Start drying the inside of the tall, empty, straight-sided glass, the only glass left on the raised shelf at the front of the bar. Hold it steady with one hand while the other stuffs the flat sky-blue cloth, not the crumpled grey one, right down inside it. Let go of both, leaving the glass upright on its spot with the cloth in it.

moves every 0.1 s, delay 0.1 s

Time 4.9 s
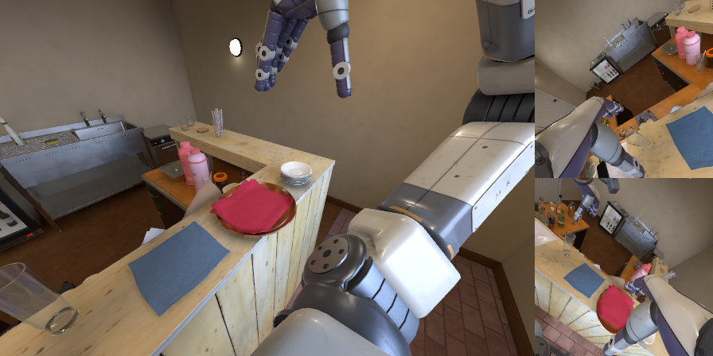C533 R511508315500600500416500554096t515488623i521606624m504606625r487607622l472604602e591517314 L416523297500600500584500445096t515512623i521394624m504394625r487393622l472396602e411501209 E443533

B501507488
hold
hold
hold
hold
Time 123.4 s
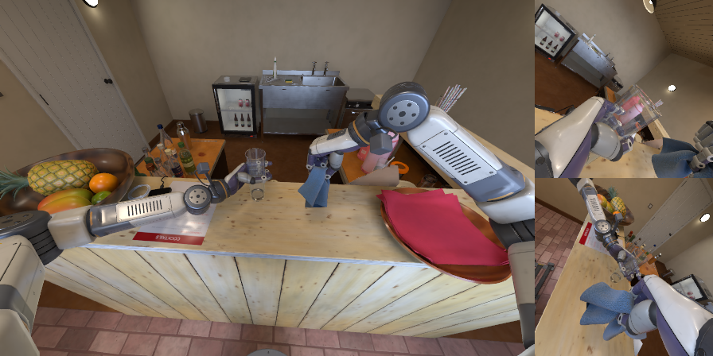C542 R535579335500600500412500547000t512537624i516557625m507545562r490543556l478542551e618569289 L501595356600507503503500400027t516468623i521405627m504446624r488427622l472424609e385580289 E502542

hold
hold
hold
R499500500t504519493
hold
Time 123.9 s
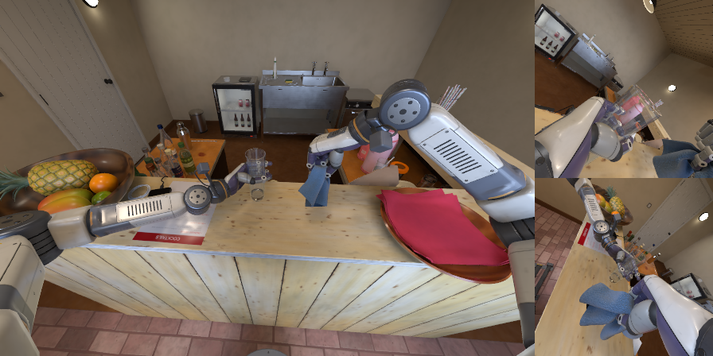C542 R535578335500600500412500547000t512537624i516556625m507545562r490543556l478542551e618569289 L501595356600507503503500400027t516467622i521405627m504446624r488427622l473424609e385580289 E502542

hold
Ri503482492
hold
hold
hold
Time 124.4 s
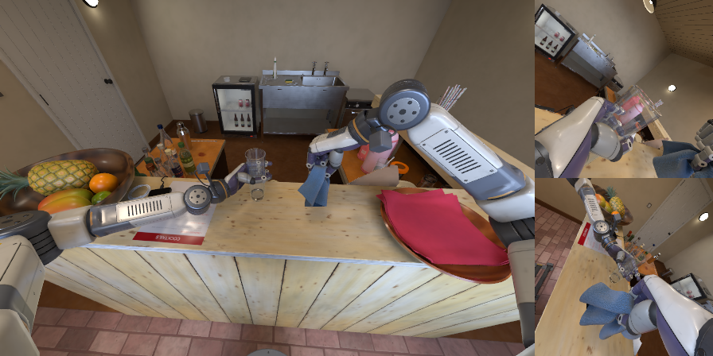C542 R534579336500600500412500547000t512537624i516556625m507545562r490543556l478542551e618569289 L501595356600507503503500400027t516467622i521405627m504446624r488427622l473424609e385580289 E502542

hold
hold
hold
R493488503507500497500 Lt500488497l499501500
R486476505514499494500
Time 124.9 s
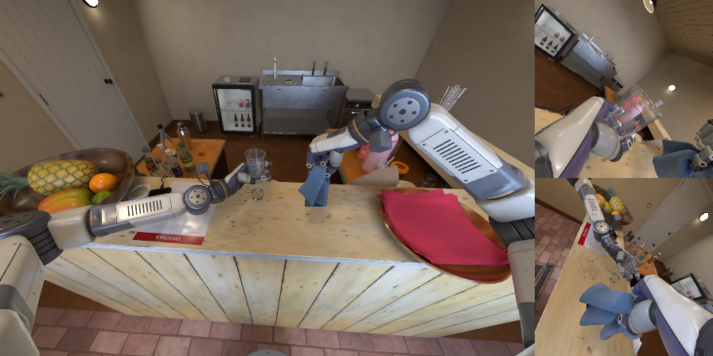C542 R534579336500600500412500547000t512537624i516556625m507545562r490543556l478542551e618569289 L501595356600507503503500400027t516467622i521405627m504446624r488427622l473424609e385580289 E502542

R481469506518498491500
R480469506518498491500
R481469506518499491500
R482469506518499491500
R481470507518498491500
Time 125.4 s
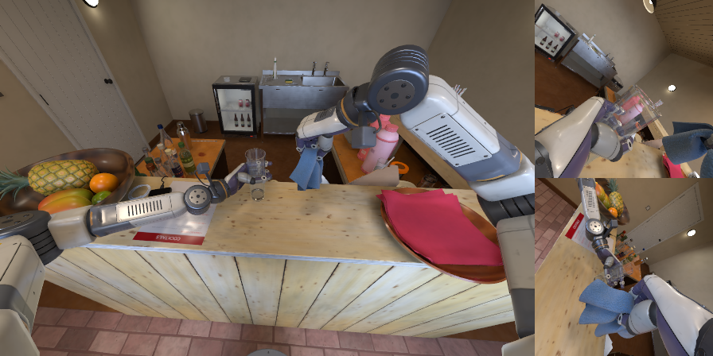C542 R527565339512596526411499545000t512537624i516556625m507545562r490543556l478542551e611560297 L501595356600507503503500400027t516468622i521405627m504446624r488427622l472424609e385580289 E502542

R479472508518498492500
R475476510518498492500
R473480512517499492500
R469484515516499492500
R467487516515499493500
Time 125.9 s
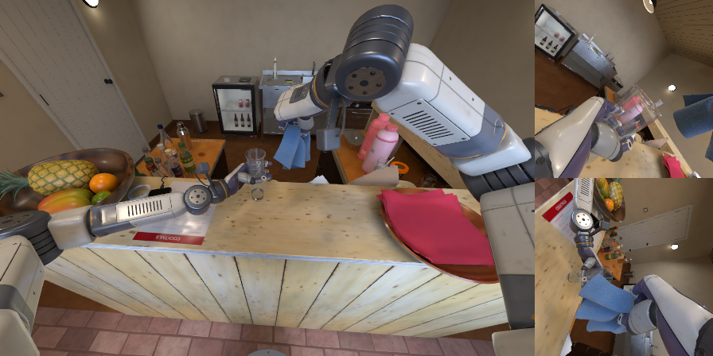C542 R517552345524581553409499542000t513537624i516556625m507545562r490543556l478542551e600549304 L501595356600507503503500400027t516468622i521405627m504446624r488427622l472424609e385580289 E502542

R467492516514498493500
R468494515512498494500t504519493
R471498514510499496500
R473500512508500497500e477493507
R475503511506500498500
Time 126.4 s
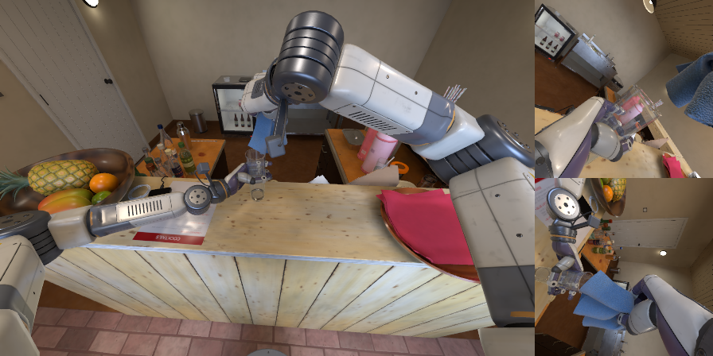C542 R501547353531565570409500541000t513537624i516556625m507545562r490543556l478542551e585544310 L501595356600507503503500400027t516468622i521405627m504446624r488427622l472424609e385580289 E502542

R476504511504499498500
R476505511504499498500
R478504511504499498500
R485503507
hold
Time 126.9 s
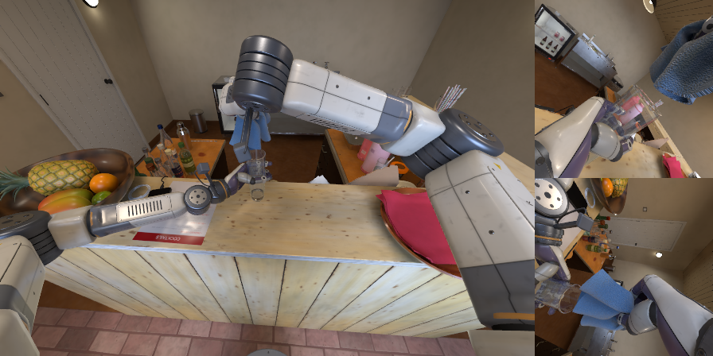C542 R489549359533558575408500540000t513537624i516556625m507545562r490543556l478542551e574542313 L501595356600507503503500400027t516468622i521405627m504446624r488427622l472424609e385580289 E502542

hold
hold
hold
hold
hold
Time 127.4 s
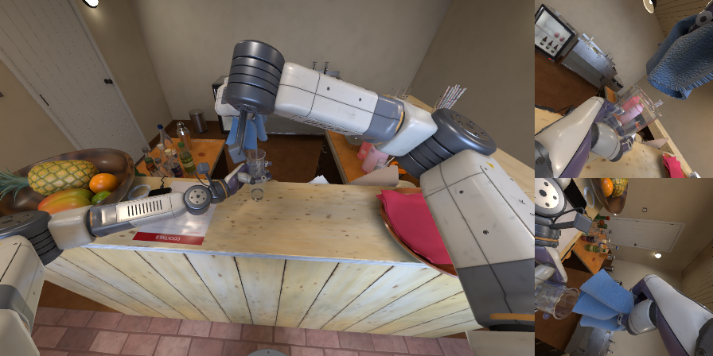C542 R488549359533557575408500540000t513537624i516556625m507545562r490543556l478542551e573543313 L501595356600507503503500400027t516468622i521405627m504446624r488427622l472424609e385580289 E502542

hold
hold
hold
hold
hold
